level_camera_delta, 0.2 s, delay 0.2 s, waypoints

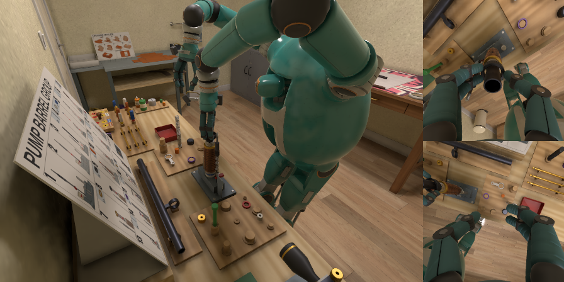R -102 284 841, -17 97 -20, -75 0 66, 45, tips 0 -32 146, 12 30 147, -12 30 147. L -11 385 658, 0 100 0, 20 0 98, 35, tips 0 26 145, 12 -25 146, -12 -26 147. Base. Camera 617, -1 54 84, 100 1 0

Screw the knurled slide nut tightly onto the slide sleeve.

R500500500501499500499t500499500i500500500m500500500 L500515500500500500486t500489497i500508498m500511497 B500500500
